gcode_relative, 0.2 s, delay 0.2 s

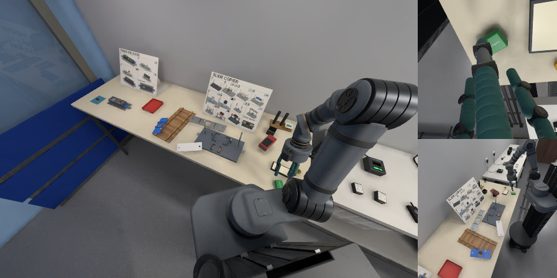R 177 -269 102, -31 5 -95, 92 -24 -32, 58. Base. Head -13 54. Camera 12 151 759, 58 -14 -80, -23 -97 0

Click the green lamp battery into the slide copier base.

G91 G1 X-2.0 Y-0.2 Z-2.3 A0.4 B0.2 C-0.5 S58.1
